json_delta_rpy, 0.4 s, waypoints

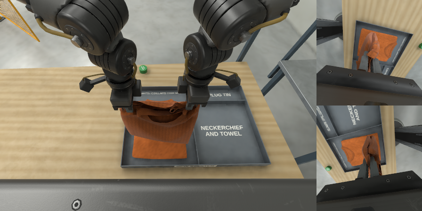R 381 -97 385, 0 0 -100, -100 -1 0, 7. L 376 89 378, 1 0 -100, 100 0 1, 8. Base. Head 0 58. Camera 119 0 797, 53 0 -85, 0 -100 0

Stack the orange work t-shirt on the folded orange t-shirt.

{"right": {"position": {"x": -36.2, "y": -1.7, "z": 2.7}, "rotation": {"roll": -0.2, "pitch": 0.2, "yaw": 0.7}, "grip": 0.05}, "left": {"position": {"x": -39.1, "y": -2.4, "z": -1.8}, "rotation": {"roll": 0.3, "pitch": 0.1, "yaw": 0.0}, "grip": 0.05}}
